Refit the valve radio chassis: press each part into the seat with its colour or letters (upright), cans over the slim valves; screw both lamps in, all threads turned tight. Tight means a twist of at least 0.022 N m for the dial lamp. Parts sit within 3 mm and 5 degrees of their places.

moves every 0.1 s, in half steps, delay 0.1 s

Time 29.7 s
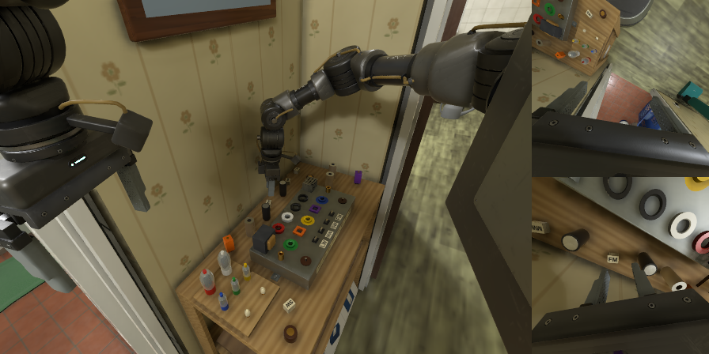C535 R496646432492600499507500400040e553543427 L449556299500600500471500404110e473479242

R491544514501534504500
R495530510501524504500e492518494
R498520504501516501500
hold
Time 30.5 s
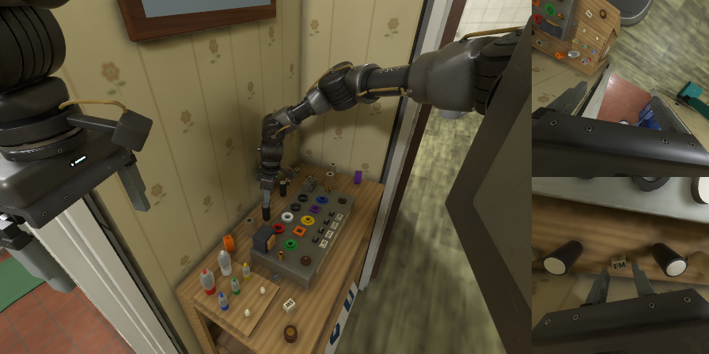C535 R494657436489599503478500402040e550551423 L449555299500600500471500404110e473479243

R500514500500496503500
R500526500500494503500
R500532500
R500528500
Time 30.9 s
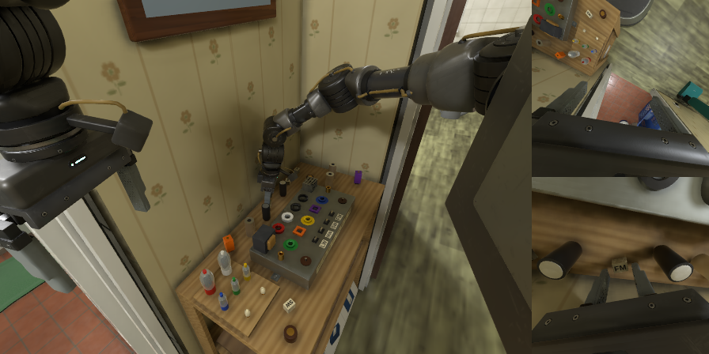C535 R494659436488599502480500402040e550553423 L449556299500600500471500404110e473479243

R500520500
R500510500
hold
hold
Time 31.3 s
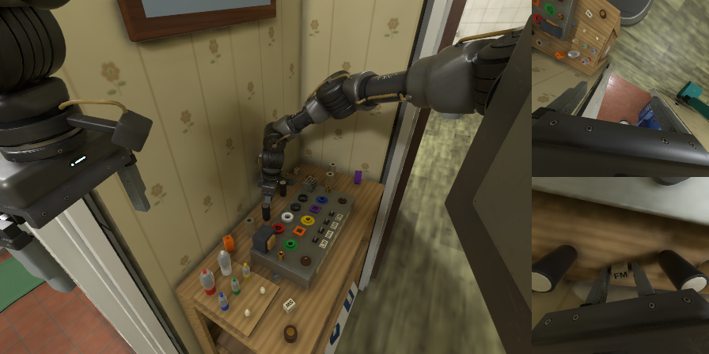C535 R494665436488599502481500402040e548556421 L449556299500600500471500404110e473479243

R500500500500500500460
hold
hold
hold
hold
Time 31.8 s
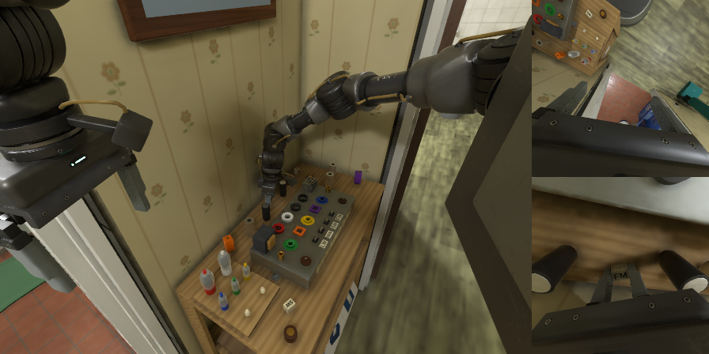C535 R494665436488599502481500402027e548556421 L449556299500600500471500404110e473479243

hold
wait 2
R506482495500488500500
R513464491499474501500
R531454483498454504500
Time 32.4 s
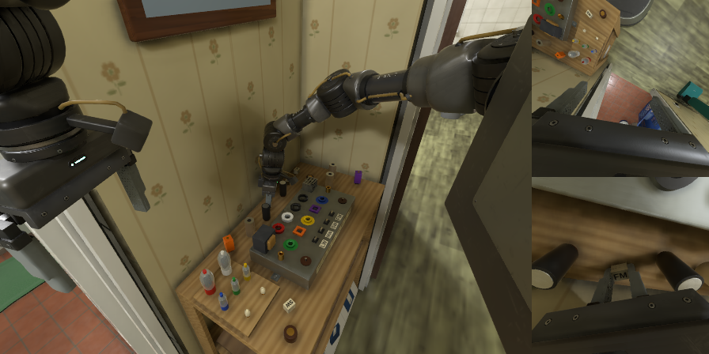C535 R494662436487599501486500401026e549555422 L449556299500600500471500404110e473479243

R547452474498436504500
R557450468498426504500
R556452466497424505500e561450529
R557452465495424507500e555454526
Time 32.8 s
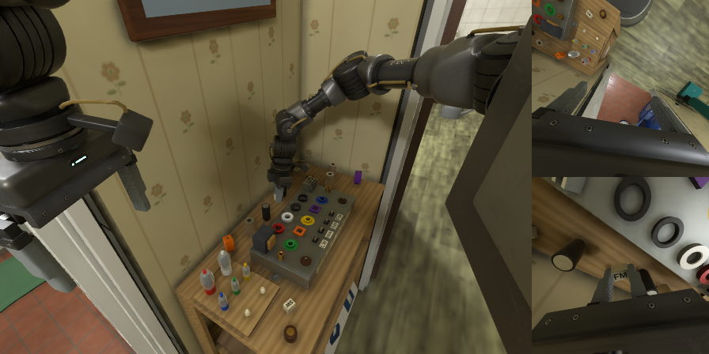C535 R504652431485599494531499405026e560546429 L449555299500600500471500404110e473479243

R557454465495424507500
R560454465497424505500
R560454465497426505500
R560454465497424505500
